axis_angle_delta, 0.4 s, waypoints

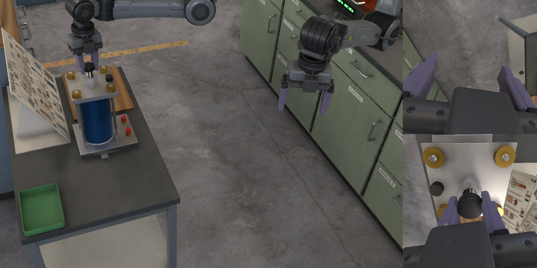R 203 -703 316, 0 0 -100, 61 -79 0, 35. L 461 -55 444, 0 0 -100, 0 -100 0, 94. Base. Camera 1428 -232 1191, -74 -6 -67, -11 99 4

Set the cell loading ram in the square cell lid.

right position: 0.0 0.0 -0.7; rotation: 0.05 0.46 0.88 0.8; gripper: 2.6
left position: 0.0 0.0 0.0
base: 0.0 0.0 0.0
